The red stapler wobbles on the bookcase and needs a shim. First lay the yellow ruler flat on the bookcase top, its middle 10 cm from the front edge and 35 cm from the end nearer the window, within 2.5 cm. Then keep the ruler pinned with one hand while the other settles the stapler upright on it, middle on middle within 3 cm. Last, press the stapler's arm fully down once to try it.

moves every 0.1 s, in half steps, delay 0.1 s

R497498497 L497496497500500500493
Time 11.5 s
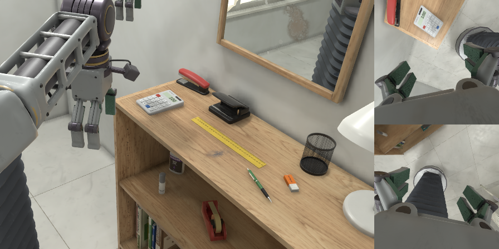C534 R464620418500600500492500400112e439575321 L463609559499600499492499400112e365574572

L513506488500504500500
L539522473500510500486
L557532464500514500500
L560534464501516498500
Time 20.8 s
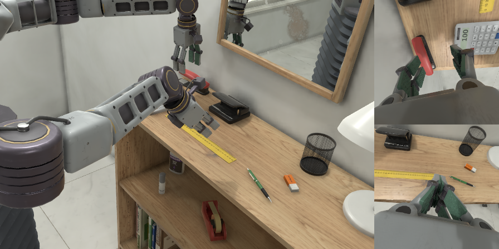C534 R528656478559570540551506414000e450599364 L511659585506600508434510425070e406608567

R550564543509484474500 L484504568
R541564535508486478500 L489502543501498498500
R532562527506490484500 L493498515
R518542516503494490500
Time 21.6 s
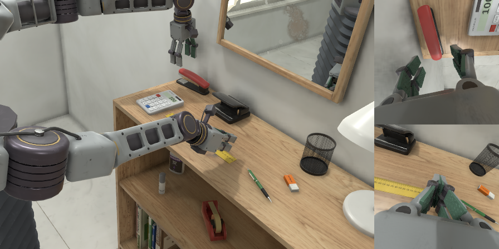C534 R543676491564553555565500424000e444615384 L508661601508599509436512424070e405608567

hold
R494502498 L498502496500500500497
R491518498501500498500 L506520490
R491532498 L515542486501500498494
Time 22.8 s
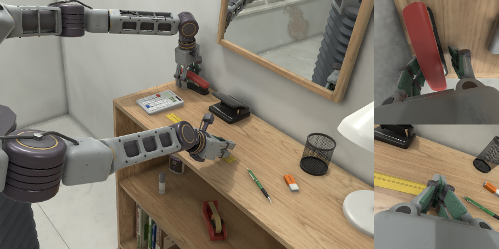C534 R542682491565552555565500424000e442619387 L514685599508599510436513424063e413617562

L497500497501500498462
hold
hold
hold
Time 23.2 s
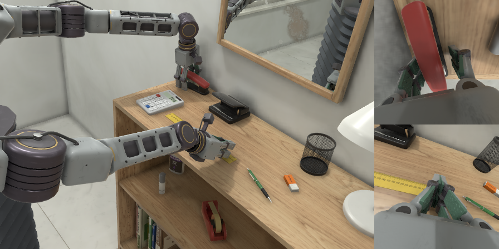C534 R542682491565552555565500424000e442619387 L514685599508599510436513424063e413617562

R494506495500502503500
hold
L500502500
hold
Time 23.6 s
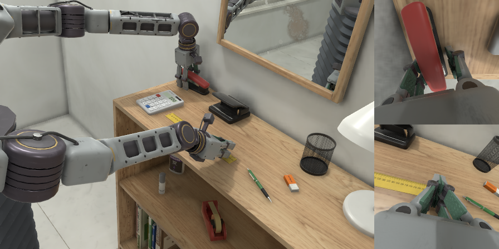C534 R542682491565552555565500424000e441619387 L514685599508599510437513424039e413617562

hold
L495486493499502502500e506490500
L487462484493502505500
L478440473489500507500
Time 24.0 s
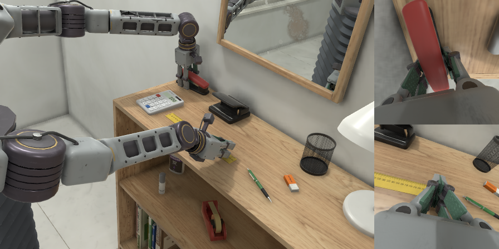C534 R542682491565552555565500424000e442619387 L513684599507599509436511424037e413616562

R493506496500500500500 L467438464485500511500
L472454468488500511500
hold
hold
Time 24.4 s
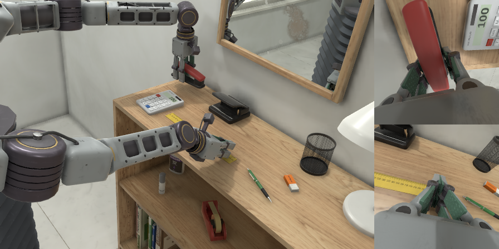C534 R542682491565552555565500424000e441619387 L508674593500600501435501424037e410612564

hold
hold
L498460487
L501432472498502499500
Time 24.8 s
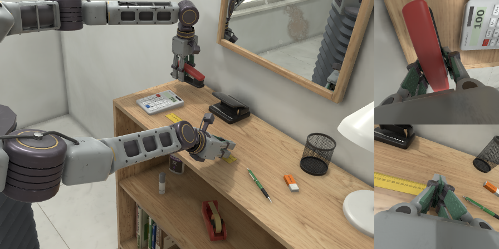C534 R542682491565552555565500424000e442619387 L508674592499600500435500424037e411612564

L506428444498504499500
L509442418500506500500
L512462403500506500500
L516480395498506499500
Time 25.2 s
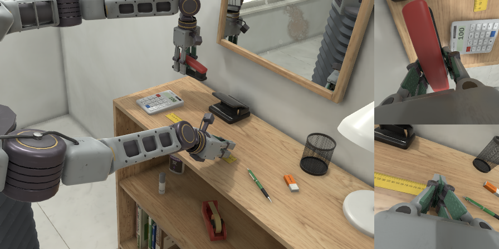C534 R542682491565552555565500424000e441619387 L509661581500600501433501426037e409610565

L515492394497506500500
L515496394497506500500
L514496391498506499500
L513496393500506500500e531514479
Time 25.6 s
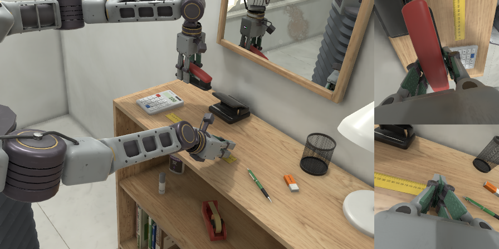C534 R542682491565552555565500424000e441619387 L513659558500600500430500429037e412612563

L515498394500508500500e538514474
L516504395498508499500e538520472
L514522401498506499500e536524470
L512544413498506499500
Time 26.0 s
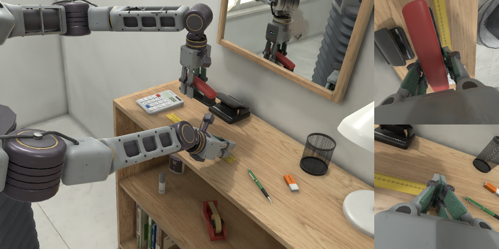C534 R542682491565552555565500424000e441619387 L517659535500600500426501433037e419616559

L508568436
L505582460498502499500
L501576480498502499500
L500558494
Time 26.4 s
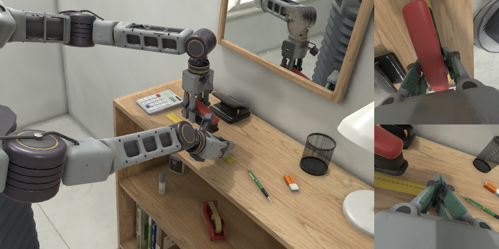C534 R542682491565552555565500424000e441619387 L519674520500600500424500435037e423622553

L497538500
L497522500500500500500
L498506499
L498502499
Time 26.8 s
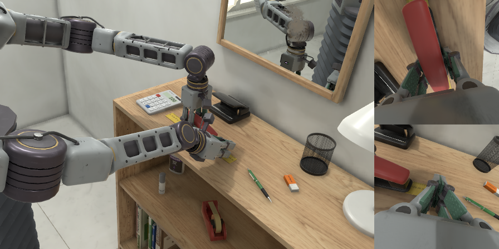C534 R542682491565552555565500424000e441619387 L519684519500600500424500435037e423625552

hold
hold
L498502499498500499518
hold
hold
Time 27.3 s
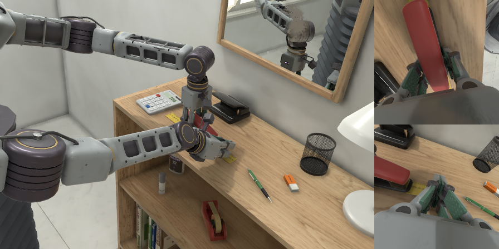C534 R542682491565552555565500424000e441619387 L519684519501600500424501435045e422626552

hold
L498486499
L498466499
L498446499
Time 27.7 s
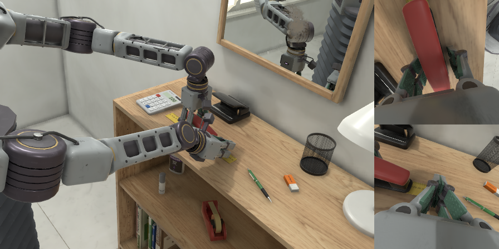C534 R542682491565552555565500424000e441619387 L519684519501600500424501435056e422625552

L498432499
L496432499
L496440499
L495460503500500503491
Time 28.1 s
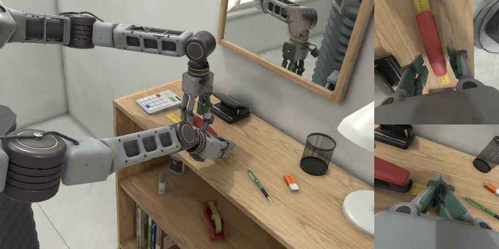C534 R542682491565552555565500424000e441619387 L519671519501600500424501435056e423622554

L488482514
L479496521500500500468
L474500528
L474498528500500500462
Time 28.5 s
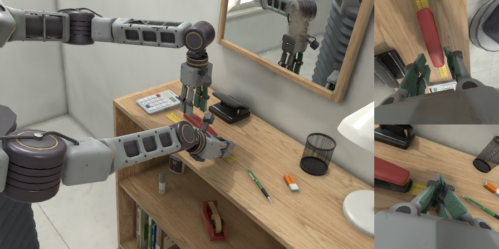C534 R542682491565552555565500424000e441619387 L517666522501600500424500435038e421620556

L476500524
L484498515
L492498506
hold
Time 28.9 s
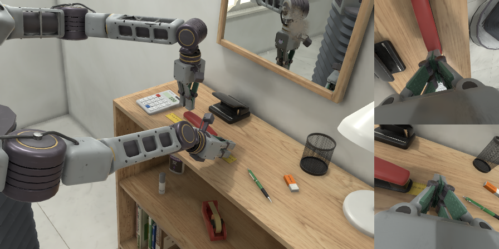C534 R542682491565552555565500424000e441619387 L512667528501600500424500435000e416618560

hold
L497508497
L497518497
L498524499
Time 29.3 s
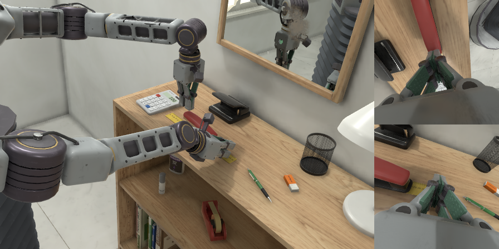C534 R542682491565552555565500424000e441619387 L512668528500600500424500435000e415618560

L500522500e503502497
L497522500
L496532502
L496538502
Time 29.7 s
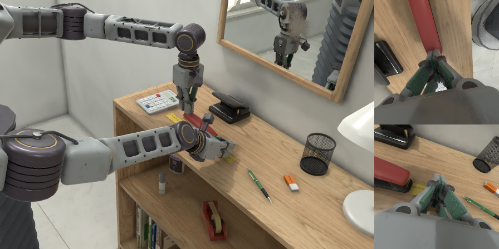C534 R542682491565552555565500424000e441619388 L512671528501600499424500435000e415618560

L496542502
L496548502
L496550502
L496546502
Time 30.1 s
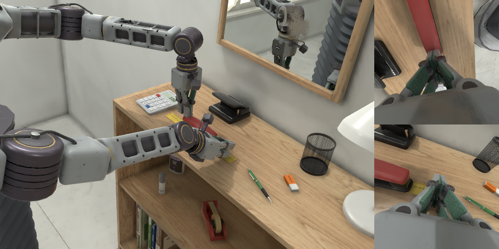C534 R542682491565552555565500424000e441620388 L511675529503600498424501435000e413619561

hold
hold
L498524499
R497502497 L500502497
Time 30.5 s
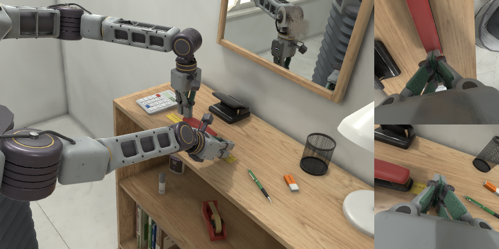C534 R542682491565552555565500424000e441620388 L511675529504600497424501436000e413619561

R497474497 L500480494
R494442495499500502510 L500462494505500504512
R483422486500500500509 L495446493
R468420475 L489428491
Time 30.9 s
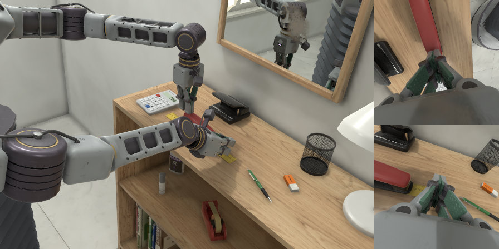C534 R542677491565553555564500423000e443616384 L512670528501600499423500436000e415618560

R459426468500500500540 L482424484503500500539
R450438460500500500540 L473432477
R447448457500498500540 L468438473500500500540
R448454456500498500540 L465446473499500502540
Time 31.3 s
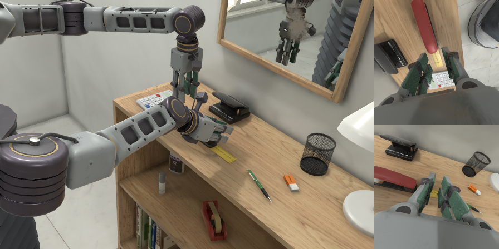C534 R534662485565552555564500423026e449608367 L509655525501600500423501436044e415615561

R449458459500500500540 L465452473499500502526
R464470472502500501525 L474466478
R484486488
hold
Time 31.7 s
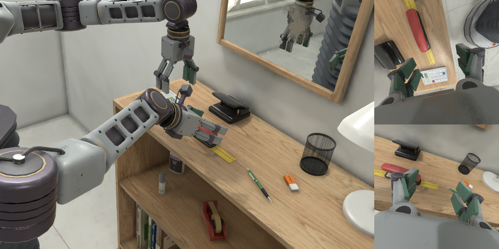C534 R525653476565552555564501423090e449603352 L502645520501600500424501436089e413612563

hold
hold
hold
R497496495 L495494496
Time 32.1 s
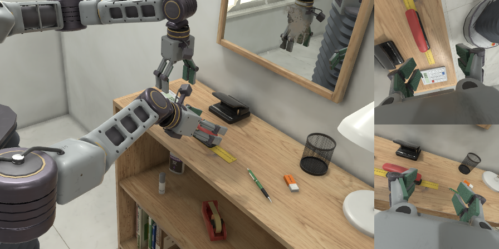C534 R525653477565553555565501424090e449603353 L502646520500600499424500436089e413612563

R495494493 L495494496
R494494495
hold
L497498497
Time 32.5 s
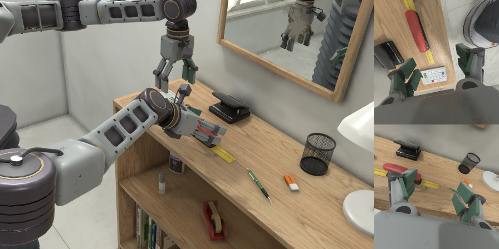C534 R524653476565552555565501424090e449603352 L502645520500600500424500436089e413612563

hold
hold
hold
hold
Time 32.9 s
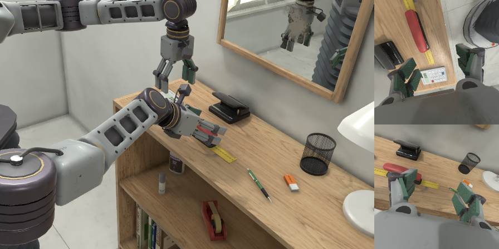C534 R524653476565552555565501424090e449603352 L502645519500600499424500436089e413612563

hold
hold
hold
hold
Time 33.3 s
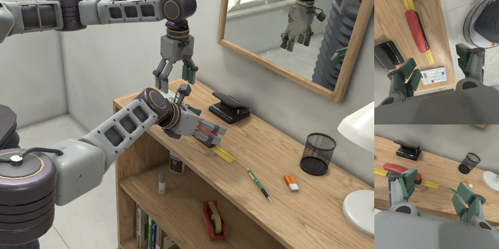C534 R524653476565552555565501424090e449603352 L502645519500600500424500436089e413612563

done
